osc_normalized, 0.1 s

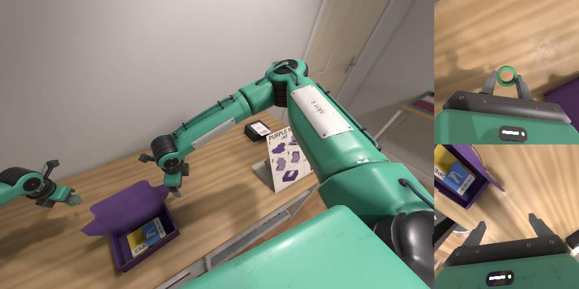R 503 -37 211, 17 -7 -98, 90 -38 19, 98. L 636 377 129, 19 -6 -98, -47 -88 -3, 43. Base. Head -23 45. Camera 132 -30 748, 65 -28 -71, -39 -92 0

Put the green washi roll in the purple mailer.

[0.000, 0.000, 0.000, 0.000, 0.000, 0.000, -0.78, -0.118, -0.055, 0.078, 0.007, -0.007, -0.052, 0.31, 0.000, 0.000, 0.000, 0.000, 0.000]
